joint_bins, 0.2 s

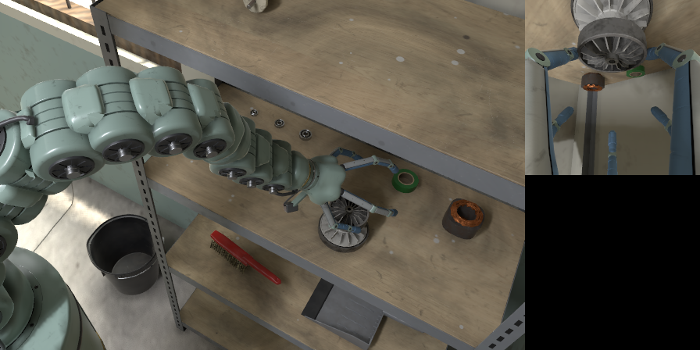R joints 18 18 13 24 20 -9 -66, 640 -393 134, 60 -51 -62, 76 13 63, 140, tips 0 -82 192, 76 -25 191, 43 59 192, -43 59 192, -70 -23 192. Torso joints 404. Camera -29 -488 984, 55 29 -79, 50 -86 3

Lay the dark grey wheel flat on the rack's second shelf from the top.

128 128 128 128 129 128 128 191 128 128 128 128 128 128 128 128 128 128 128 128 128 128 128 128
